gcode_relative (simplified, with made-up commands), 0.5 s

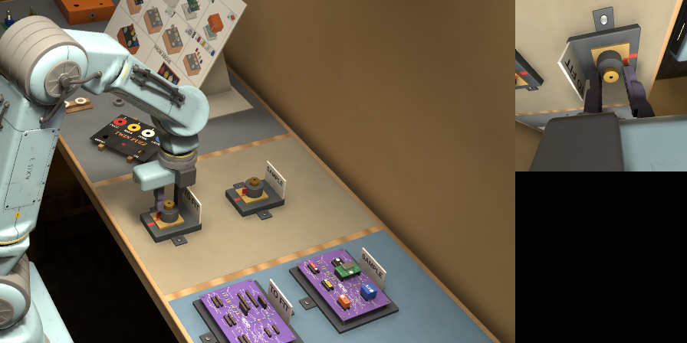R 414 70 61, -1 0 -100, -100 -4 1, 27. Camera -133 -1016 1057, 44 67 -60, 87 -49 9

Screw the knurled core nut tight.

G91 G1 X-6.5 Y9.4 Z0.3 A0.0 B-0.2 C56.7 S26.8
